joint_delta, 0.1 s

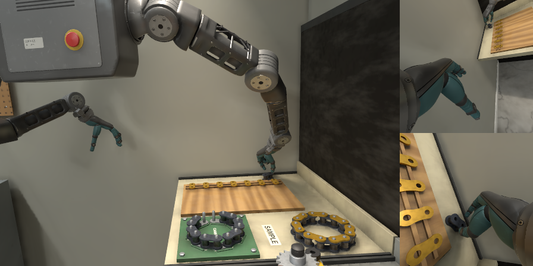R joints 36 59 -79 49 -16 23 57, 515 -566 51, 24 -23 -94, 74 67 3, 19, tips 15 23 124, 15 70 125, 6 43 74, -10 40 66. L joints -17 21 -17 130 27 -71 -17, 352 121 209, -1 -1 -100, -71 71 0, 96, tips 15 12 123, 21 -106 124, 4 -106 125, -13 -107 122. Torso joints 608. Base. Camera -713 -439 456, 97 14 -18, 14 -99 -5

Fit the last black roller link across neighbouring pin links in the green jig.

R481467524451515518472501t500499501i500500500m500500500r500500500 Lt500500500i500500500m500500500r500500500 B500500500
